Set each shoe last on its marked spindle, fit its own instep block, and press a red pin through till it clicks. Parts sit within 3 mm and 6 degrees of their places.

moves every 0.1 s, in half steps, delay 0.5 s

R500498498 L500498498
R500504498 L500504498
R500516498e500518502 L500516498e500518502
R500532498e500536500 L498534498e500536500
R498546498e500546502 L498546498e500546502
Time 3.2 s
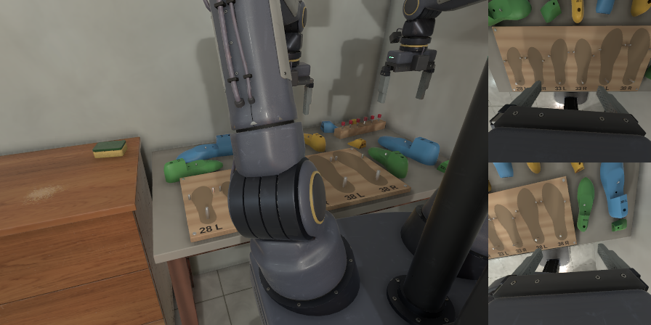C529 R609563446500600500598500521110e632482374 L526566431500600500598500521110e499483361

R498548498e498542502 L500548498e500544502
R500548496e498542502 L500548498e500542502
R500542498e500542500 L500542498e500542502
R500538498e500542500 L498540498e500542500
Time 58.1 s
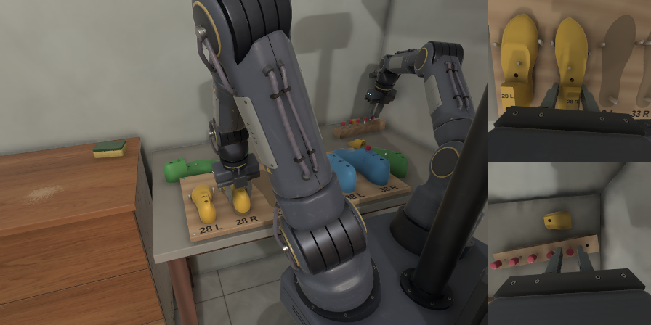C529 R635612543494598520595500530028e633538455 L495618408504597523595489529041e502503341

hold
R500498498500502500472 L500500498500500500514
hold
hold
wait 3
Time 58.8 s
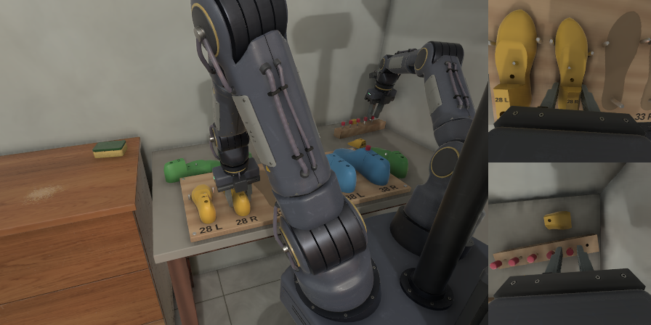C529 R635612543494598520595500530028e633538455 L495620408504597523595490529041e501504343

L500498498
R500490496 L500494498
R498478496 L500486498
R498458498 L500474498
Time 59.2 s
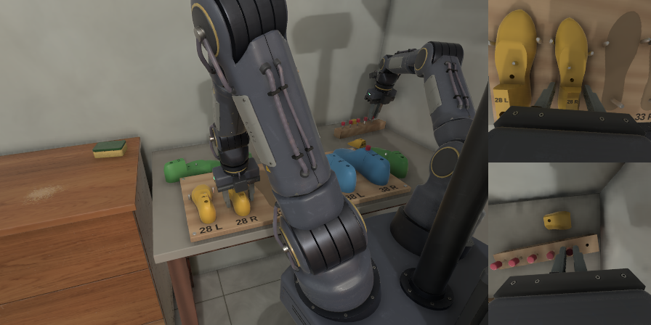C529 R635612543494598520596500530012e633538455 L495620408504597523595490529055e501504344

R498442496 L500462498
R493424486 L500452498
R482420473 L498448498
R467424452 L498450498
R452440431 L498460500
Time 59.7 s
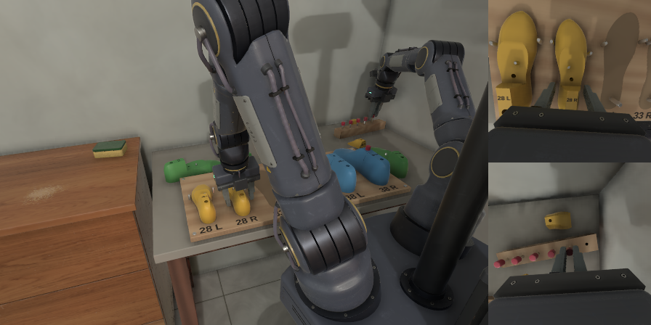C529 R635609543494598520596500530012e633537454 L495618408504597523595490529055e501504342

R443460414 L494474506498506500500
R438480406 L485484513498512502500
R434492402 L475494522496520504500
R432496400 L462498532492528503511
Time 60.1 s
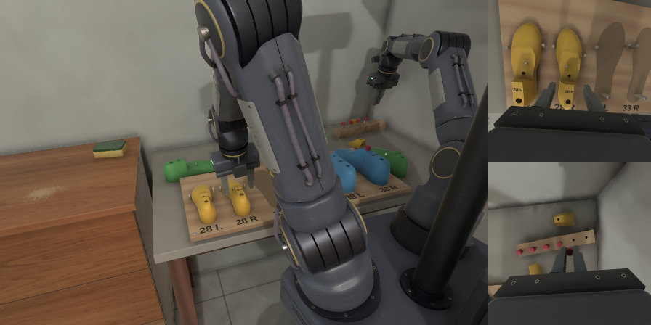C529 R632593539494598520596500530012e632532451 L495608408504597523595490529055e503503334

R432498402 L449500545490538503500
R432498402 L441500554490544505500
R434500400 L438500556488548505500
R434500400 L436500558488550503500
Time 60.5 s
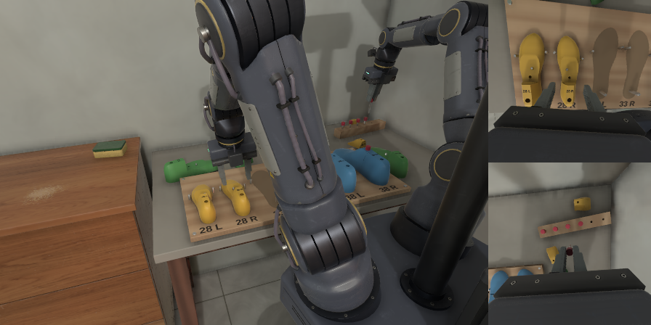C529 R620586521494598520596500530012e631515434 L492603410504598521597491523055e504503332

R434498402 L434500558490550501500
R434498402 L434500558490550499500
R432498400 L434500560488552497500
R436500404 L434498560490550497500
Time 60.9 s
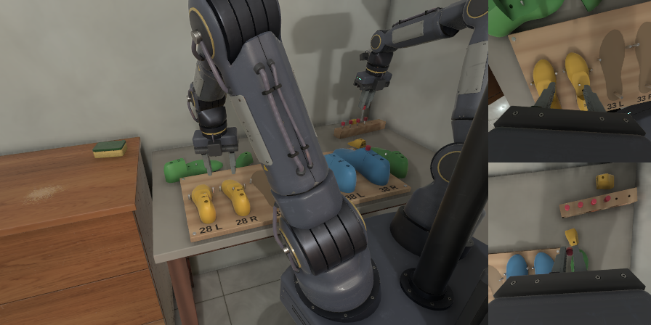C529 R605586499494598520596500529012e633506419 L481603420506599512600495495061e499505347

R436500404 L434498560490550495500
R434498402500500500500 L436498558490548495500
R436498406 L445498551492542496500
R443500414 L451500541494536496500
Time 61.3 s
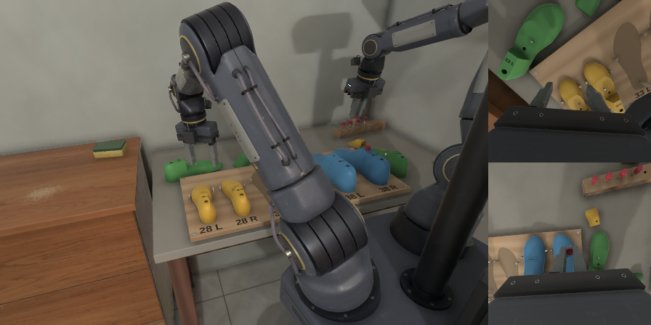C529 R590586478494598520596500530012e637503407 L466603433509600499590492458066e492513365

R454502429 L464508532496528496500
R465504448 L477514523498518496500
R480508469 L487514511
R493514486 L496512504500504500500
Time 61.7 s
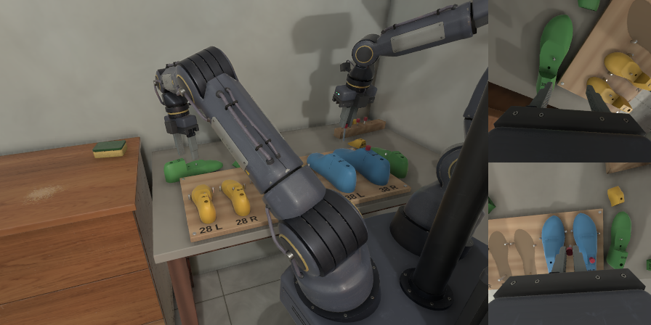C529 R576586457494598521596499530012e640502403 L452603446511599487569484429066e484530384

R500510496
hold
L502498498
R500498498
